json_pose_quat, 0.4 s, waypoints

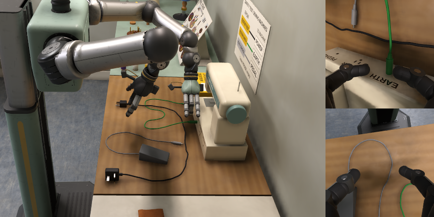R 297 -88 152, -43 5 -90, 11 99 1, 59, tips 0 -39 145, 23 102 129, 0 37 146, -23 102 129. L 550 -26 71, -2 -52 -85, 9 85 -52, 30, tips 0 27 129, 23 -93 137, 0 -21 130, -23 -96 135. Base. Camera 260 -1330 953, 11 83 -54, 99 -9 6
{"right": {"position": [0.297, -0.088, 0.152], "rotation": [0.223, -0.052, -0.973, -0.016], "gripper": 0.059, "thumb": [0.000, -0.039, 0.145], "index": [0.023, 0.102, 0.129], "middle": [0.000, 0.037, 0.146], "ring": [-0.023, 0.102, 0.129]}, "left": {"position": [0.550, -0.026, 0.071], "rotation": [0.002, 0.044, 0.961, -0.272], "gripper": 0.030, "thumb": [0.000, 0.027, 0.129], "index": [0.023, -0.093, 0.137], "middle": [0.000, -0.021, 0.130], "ring": [-0.023, -0.096, 0.135]}, "base": [0.000, 0.000, 0.000]}

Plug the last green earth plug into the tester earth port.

{"right": {"position": [0.292, 0.003, 0.116], "rotation": [0.252, -0.060, -0.966, -0.020]}, "left": {"position": [0.553, 0.018, 0.186], "rotation": [-0.046, 0.064, 0.987, -0.137], "gripper": 0.050, "thumb": [0.000, 0.035, 0.130], "index": [0.023, -0.102, 0.129], "middle": [0.000, -0.033, 0.132], "ring": [-0.023, -0.102, 0.129]}}
